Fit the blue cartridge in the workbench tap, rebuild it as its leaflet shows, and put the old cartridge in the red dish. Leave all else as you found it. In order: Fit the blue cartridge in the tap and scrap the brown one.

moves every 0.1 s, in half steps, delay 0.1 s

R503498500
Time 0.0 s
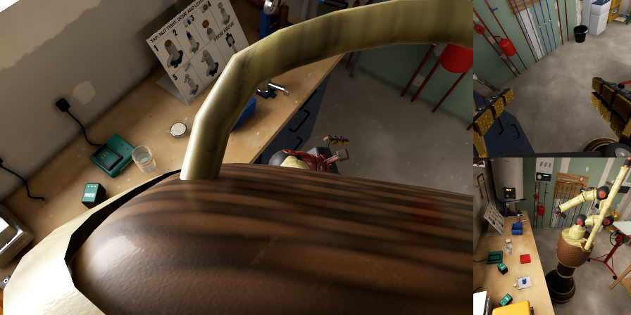C562 R576721355577555531526517405132e537621252

B502497499
B507488495
B514477489
R504502510 B520466484
B525457481
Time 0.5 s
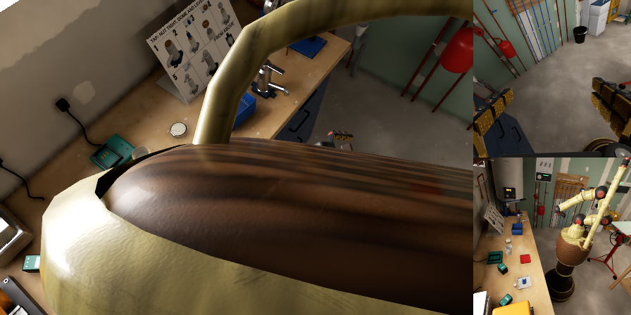C562 R581721362578555529523517404132e540621262

B529450478
B532446475
B532445475
B531446476
B528451478
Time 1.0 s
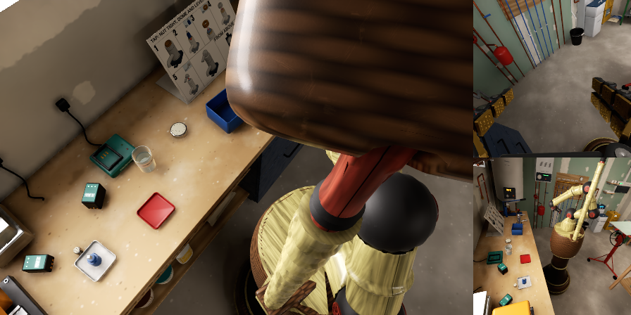C562 R602721390580555522514517403132e551621291

B525458481
B519467485
B513478490
B506490496
hold
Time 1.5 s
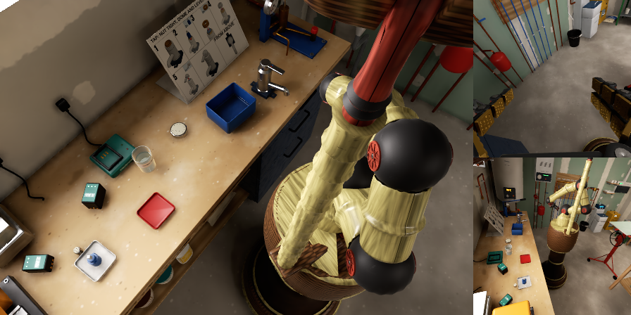C562 R614722403581556517510517402132e559621306

hold
hold
hold
hold
hold
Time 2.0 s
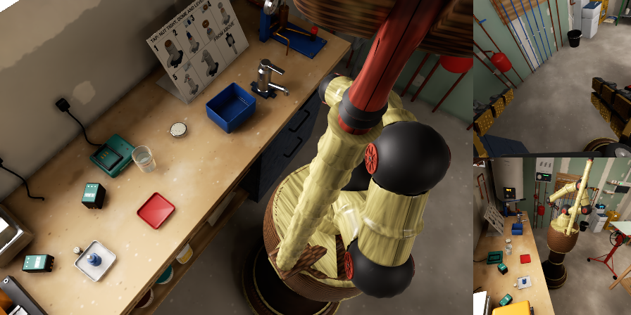C562 R613721402581555518510517402132e559621307

hold
hold
R482494516501506504500
R463492536506512511500
R446492553512526522500
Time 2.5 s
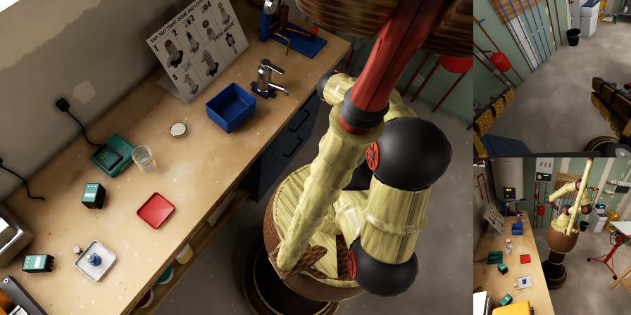C562 R609720406580558516505519402132e559620311

R436494561516542532500
R432494562519552538500
R435496559522558541500
R440496554522564541500
R442496549522566541500
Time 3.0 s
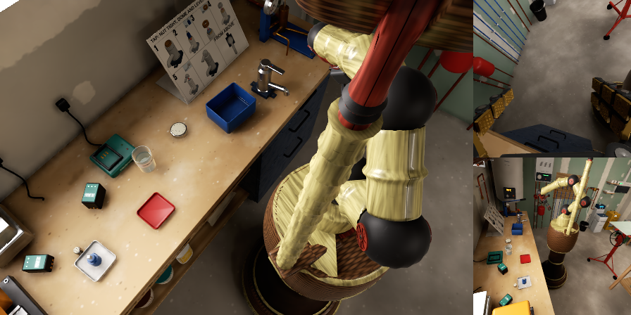C562 R592720421560580493452529417132e558617333

R443496548521568539500
R446496548519572538500
R446496548516574535500
R446496548513576535500
R446498545512576534500
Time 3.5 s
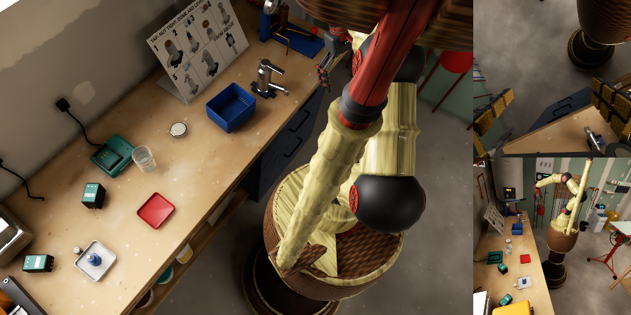C562 R577720435521596480405515471132e559616351

R449496545511578535500
R448496542506580534500
R450496543505580532500
R448498542502580532500
R450496543499582533500
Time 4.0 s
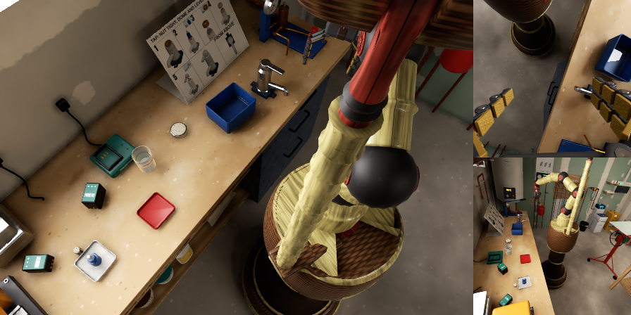C562 R564720447479597486410487542132e563617360

R450496543495582534500
R451496542494582535500
R454498542492580537500
R454498542489580537500
R456500540488580538500
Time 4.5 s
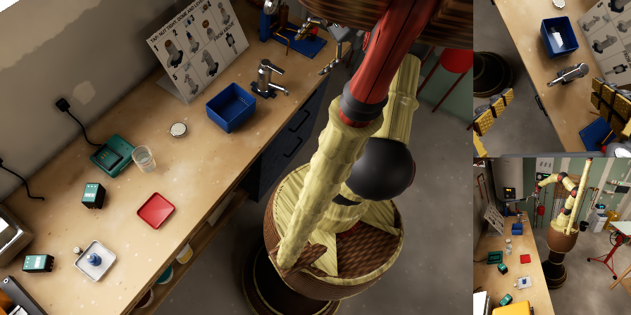C562 R551720459447584507469473591132e566618362

R456500540487580540500
R456500540485578541500
R458502540485574541500
R464504535485566538500
R471506527488556536500
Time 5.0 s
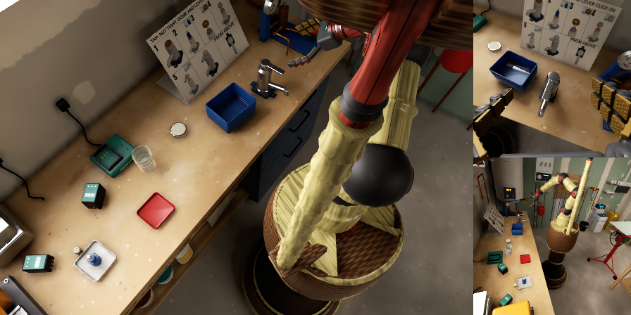C562 R540722470435566538541489590132e565619359

R479508519492542526500
R489510512495528517500
R496504504497514509500
R499500499500506503500
hold
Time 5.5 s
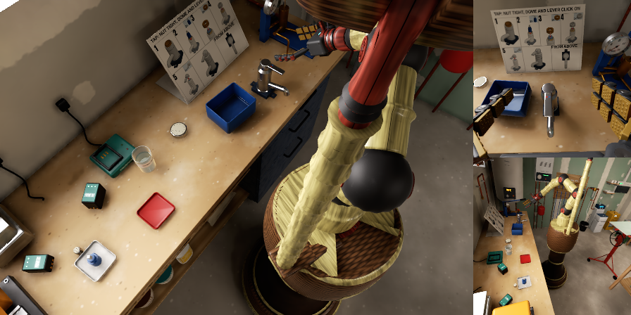C562 R537724473436559549561500579132e564621358

hold
hold
hold
R500494497
R499494496
R499494496
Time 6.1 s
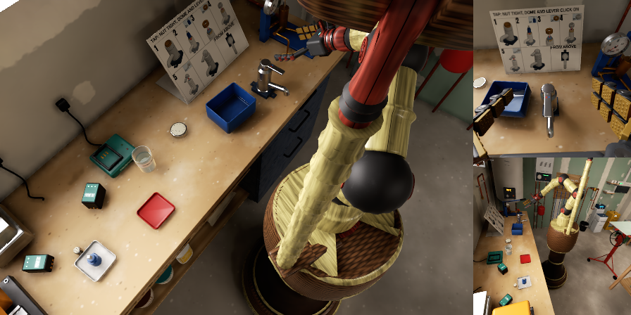C562 R537724473436559550561500579132e564620357

hold
hold
hold
R487514502500500500460
R473534508500500500460
R454556516497500497460
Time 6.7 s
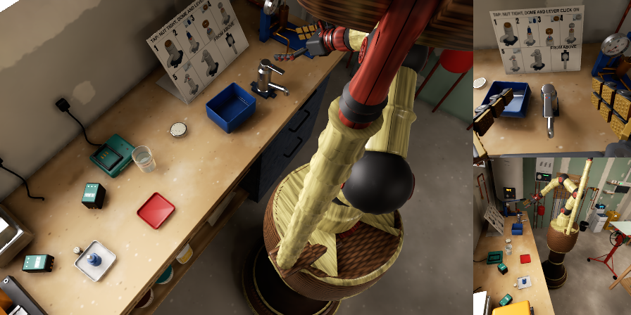C562 R535726474436559550561500579132e564622360

R445564522497500494500
R447562521497500494460
R458554515497500494460
R475542506499500496460
R490530499501502499460
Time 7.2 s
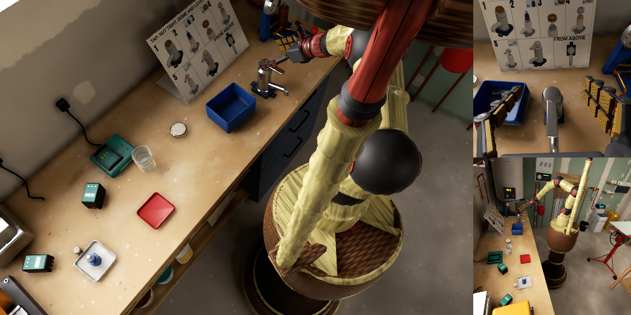C562 R522742480438563547560501580100e561629370

R499514496500502500467
R500504497500500500500
hold
Re499488516
hold
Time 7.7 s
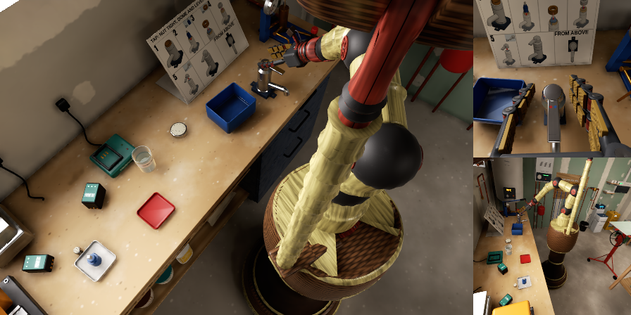C562 R522746480438563547561500580063e560630372

hold
R499516496500500500460
R497530497500500500460
R497526497500500500460
hold
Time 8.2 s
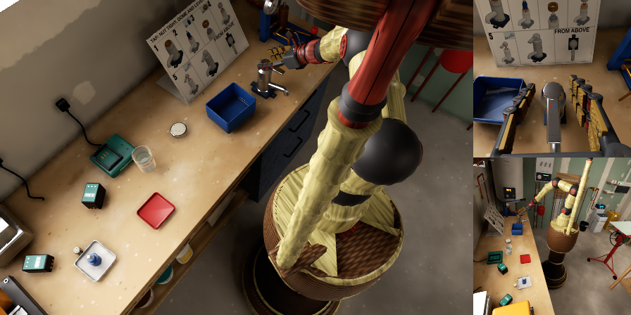C562 R521750480438563547561501580060e560633374

R500496497501502499460
R500496494501502499460
R499496496500500500460
R499496496500500500490
R499496496500500500490
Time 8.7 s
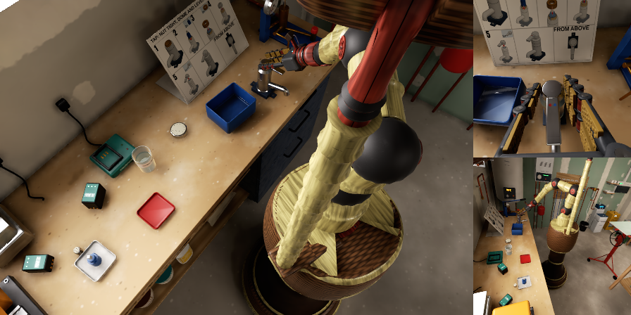C562 R521751480439563547561500579042e560633373

R500496497500500500490
hold
hold
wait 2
R499486496
R500474497
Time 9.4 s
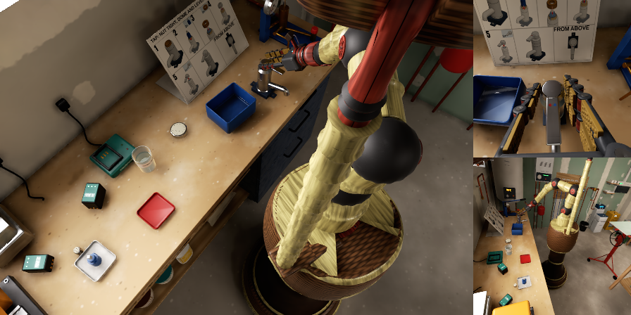C562 R521751480439563548561500579041e560633373

R501456504
R505454515
R515478556
R524508590500498500500
R529546603
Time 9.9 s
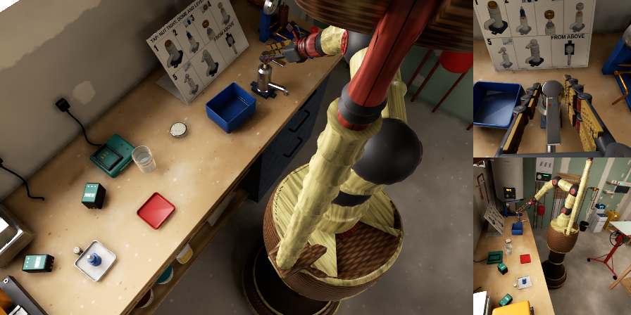C562 R523744488439564547561500579041e561632381

R529570594
R524592570
R516600546
R509602525e507580565
R506596511503502500500e507570556
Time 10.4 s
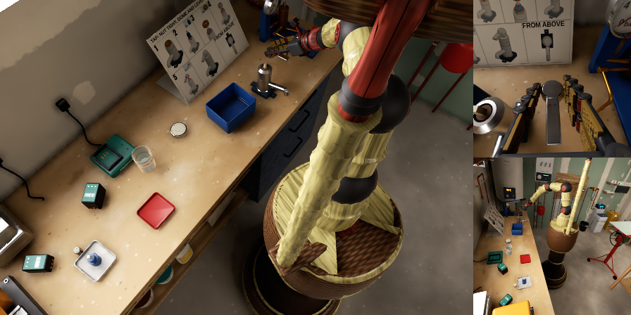C562 R529767509438564546560501580041e565652402

R504580504
R503564497
R501538496
R500522494501502499518
R499508496
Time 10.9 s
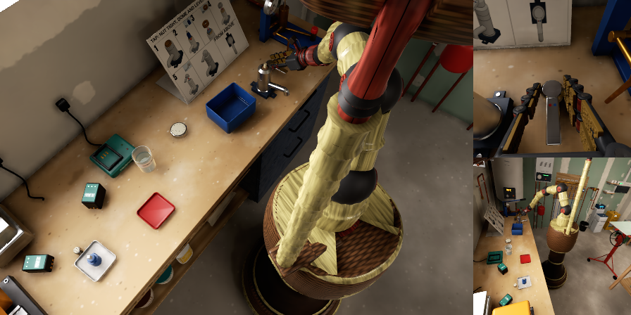C562 R529785510438563547560500580041e566663408

R499500496500500500500
hold
hold
hold
hold
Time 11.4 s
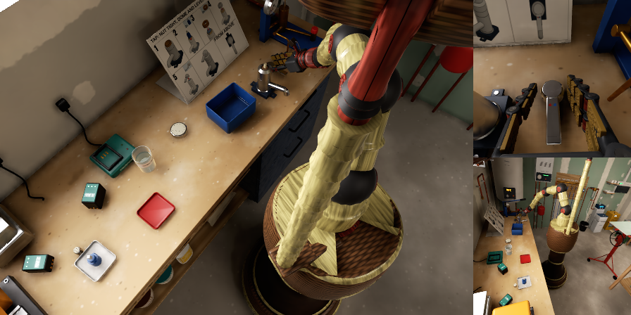C562 R529786510438563547560500580060e566664408

R500496497
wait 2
R500470497
R500440497500500500515
R497408494
R496390487
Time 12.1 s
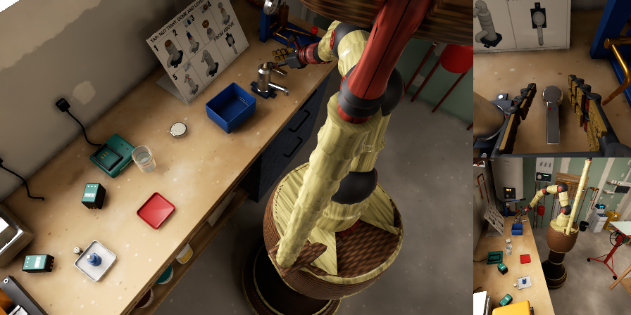C562 R529775510438563547561500579060e565656405

R492378473
R486380456e490418441
R479392433
R474408414
R470442399
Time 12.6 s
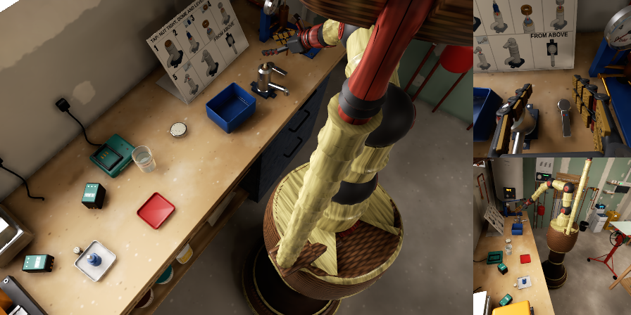C562 R526747497439563548561499579075e562632386

R470476399
R477514423
R488538455
R494550480
R498548493499498499460
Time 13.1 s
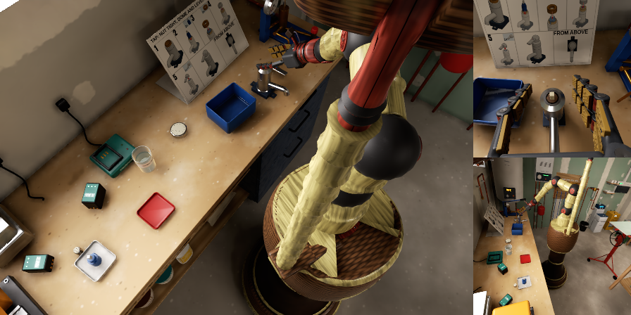C562 R521750480438563547561500579075e560631377

R500540497500500500460
R500532494500500500460
R501516493
R501502496500500500460
R500498497500500500460
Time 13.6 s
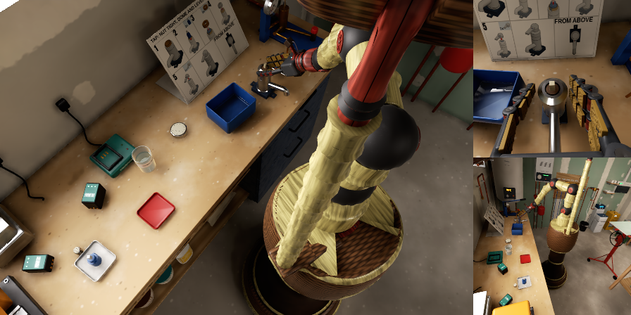C562 R521758480438563547560500580055e561635380

R499498496500500500460
R499498496500500500490
R499498496500500500490
R499498496500500500490
hold
hold
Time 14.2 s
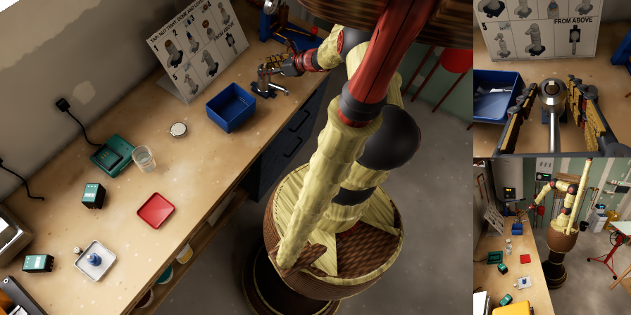C562 R521758480438563547560500580054e561635379

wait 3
R499486496
R499474496
R499456496
R501442499
R514436500
R533442506
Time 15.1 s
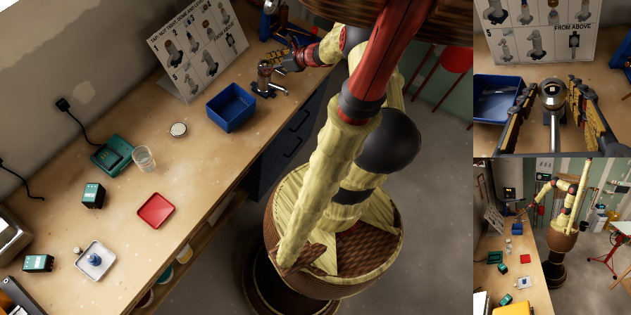C562 R521749480438563547561500580054e561628375

R570472517
R602508526
R614544529
R608564526
R588586518
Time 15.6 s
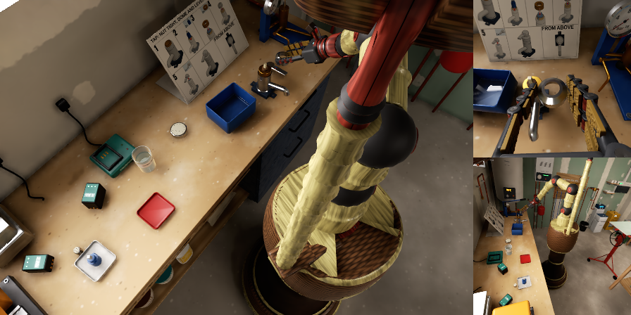C562 R544750486438563546560501580054e572633384

R567598511
R540604505
R523600502
R510584498
R503564497
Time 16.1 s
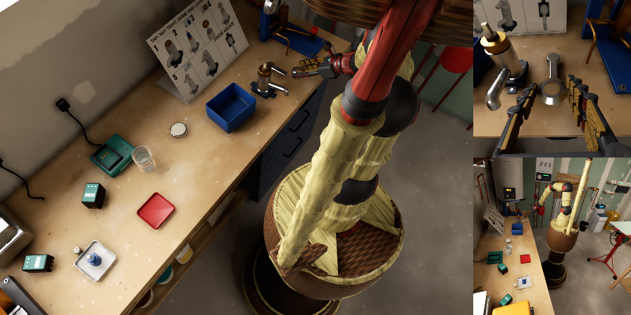C562 R557777489437563546560501580054e581652396

R499540496
R497522494501502499518
R499508496
hold
hold
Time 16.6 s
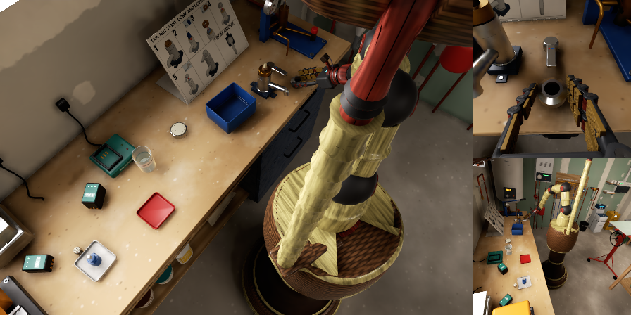C562 R557786488438563547561500580054e581657398

hold
hold
hold
hold
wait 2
R500468497
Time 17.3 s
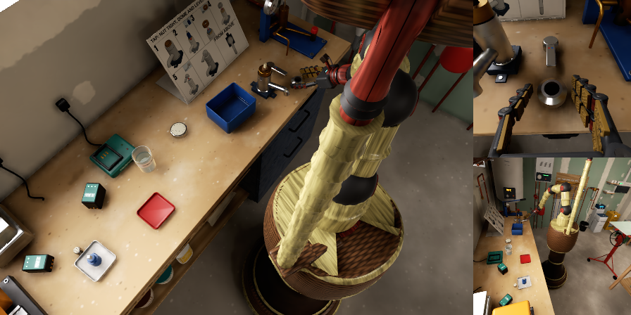C562 R557785489438563547561500580072e581657398

R499436499500500500496
R494402497497500497500
R484386493493502493500
R469378492487506485500
R452386490481508476500
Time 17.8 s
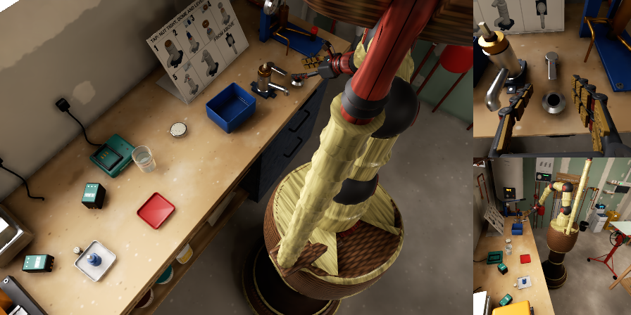C562 R556765488442567546563500578068e575636389

R439408488473510471500
R435432487470512468500
R436450489470514468500
R438464487470514471500
R439472486468512472500
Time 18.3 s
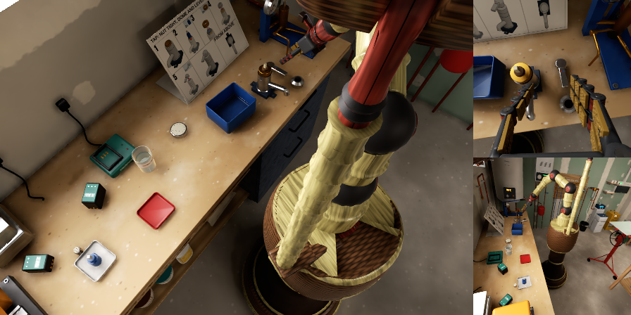C562 R540745485468589533572500570068e559612386

R436482483467514471500
R429494482463516467500
R429508482461516468500
R445528486471512475500
R467546491481508485500
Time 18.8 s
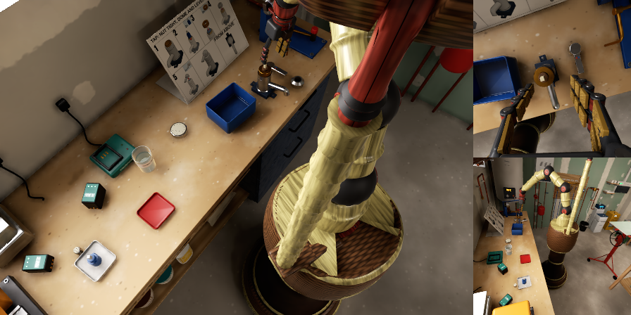C562 R522744482495600506581500559068e542613397

R489552492
R500550494499500499460
R503544494500500500460
R500534497501500501460
R499518499
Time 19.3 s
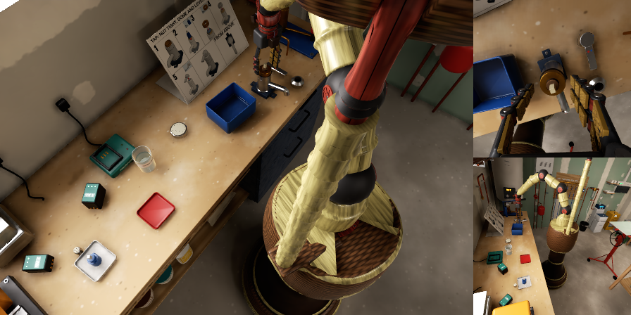C562 R519758481500600499582500557068e539621404

hold
R500496497500500500460
R501496496500500500460
R499496496500500500490
R499496496500500500490
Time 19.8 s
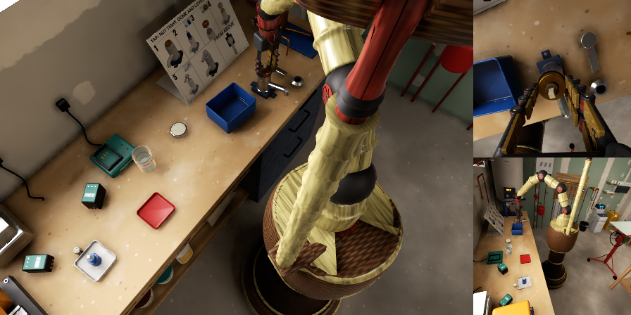C562 R520760481500600500582500557048e539621404

R499496496500500500490
hold
hold
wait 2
R499496496500454500500
R499496496500410500500
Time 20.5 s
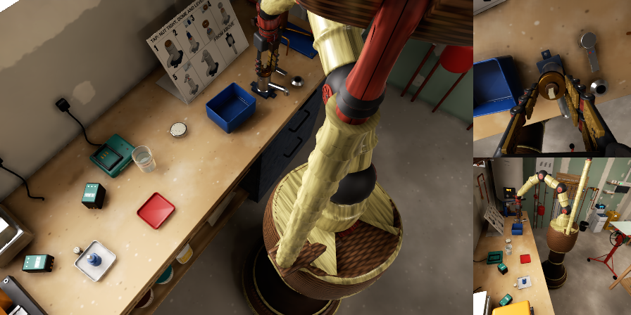C562 R520760482500600500575500566047e539621404

R499496496500392500500
R497496494499390501500
R497496494500388503500
R496496493500388503500
R497496492499390501500
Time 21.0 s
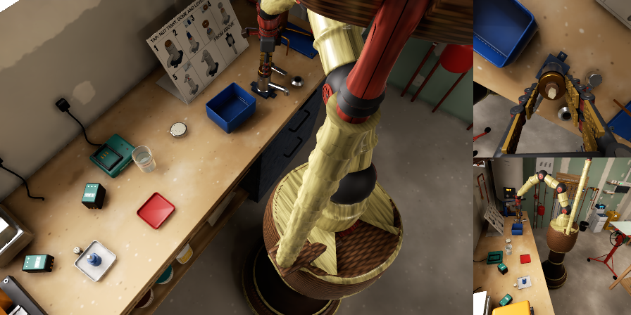C562 R520760482500600501484500599047e539621404

R497496492499390501500
R496496490499388501500
R497496489499388501500
R497496489497388503500
R498496487497388503500
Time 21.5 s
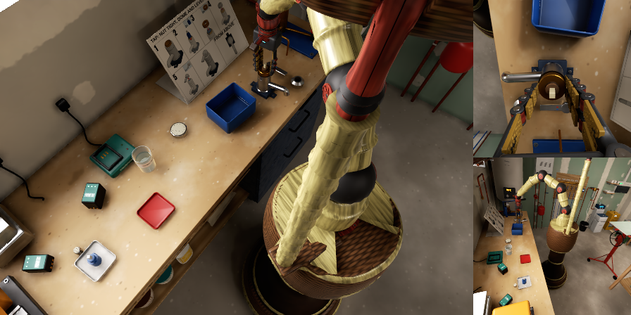C562 R519759483501600501408500538047e539621404

R498496487497390503500
R500496486497390503500
R501496487497390503500
R501496487497388500500
R501496487497388500500
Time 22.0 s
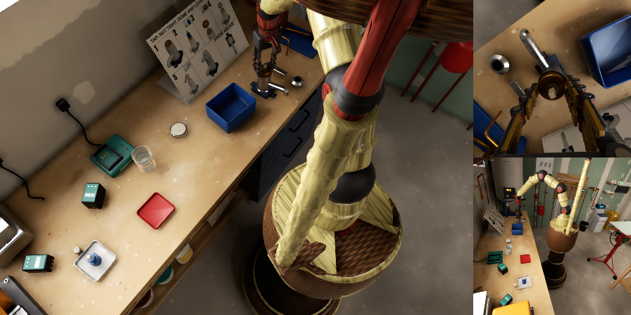C562 R519759482500600502419501442047e539621404

R501496487497390500500
R503496489497390500500
R503496489497388500500
R504496490499388499500
R504496490499390499500
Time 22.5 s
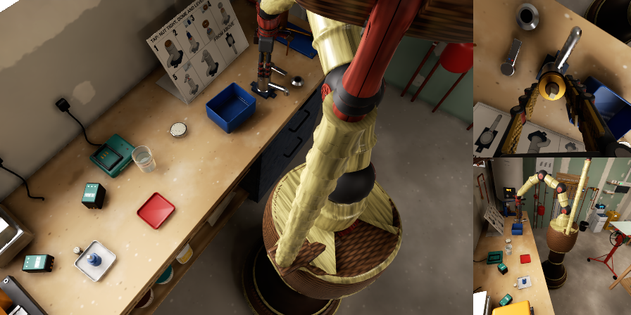C562 R519759482499600501507501400047e539621404

R504496490499390499500
R505496491499388499500
R504496493500388500500
R504496493500390500512
R504496493500390500500
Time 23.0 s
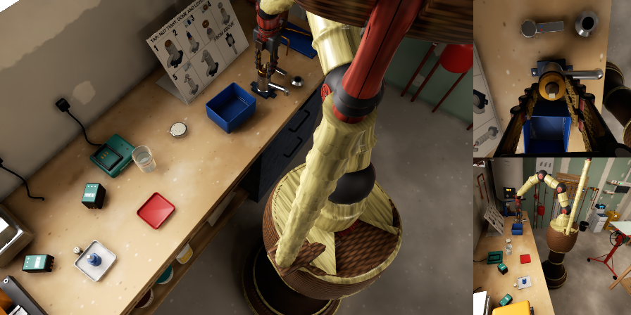C562 R519759482500600500588500453047e539621404

R503496494500396500500
R503496494500434500500
R503496494499482501500
R501496496500542500500
R500498500500588500500
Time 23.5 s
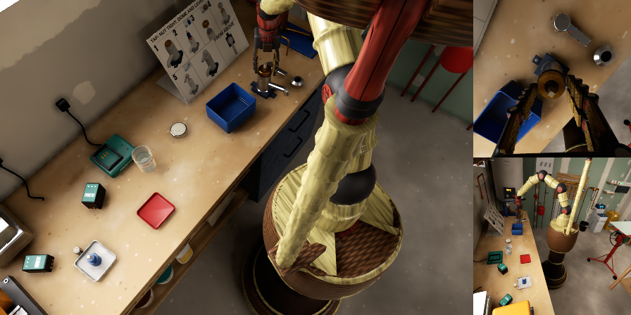C562 R520759481500600500599500487060e539621404

R499498501501608499500
R500496500500610497500
R500496497499610499500
R500496497500612500500
R501496499501612499500
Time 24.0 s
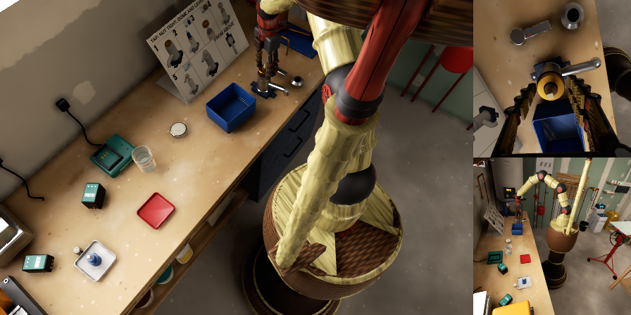C562 R519759481500600500541500409060e539621404

R501496499500612497500
R500498497499612499500
R499498499500612500500
R500498497501612499500
R500496497500610497500
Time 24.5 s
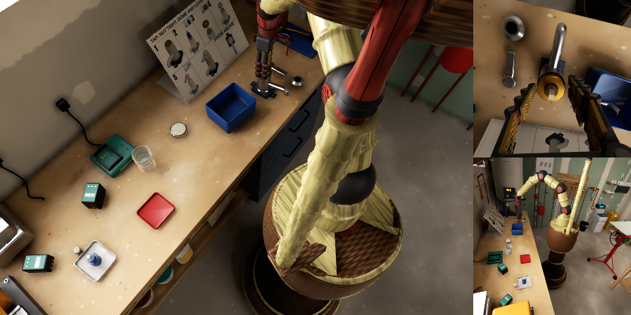C562 R519759482500600500442500419060e539621404

R500496497499610499500
R501496499500612500500
R501498499500612500500
R501496499499612499500
R500496497499612499500
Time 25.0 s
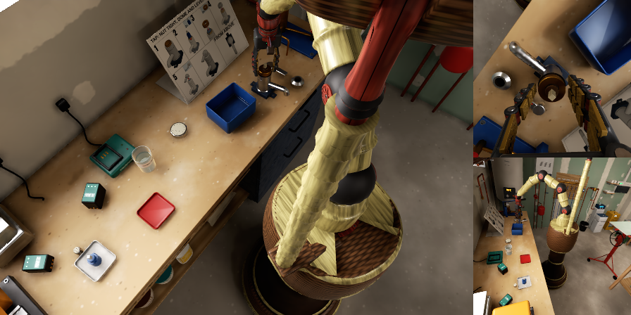C562 R519759482500600500400500508060e539621405

R500496497500610497500
R500496497501610499500
R500496497501612499500
R500498497500612500500
R500498497499612499500
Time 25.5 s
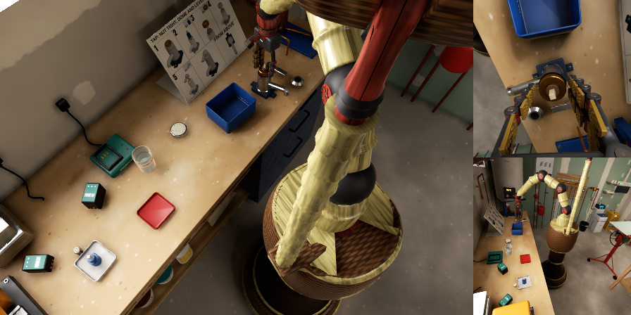C562 R519759482500600500456500590060e539621404

R501496499499612499500
R501496499501610499500
R500496497501610499500
R500496497500612500460
R500496497500612500460
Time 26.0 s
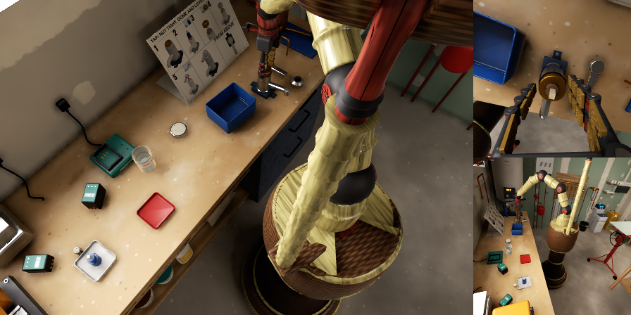C562 R519759482500600500555500584060e539621405

R501498499500604497460
R499498499500564497500
R499496499500524500500
R500496497500504500460
R501496496500500500460
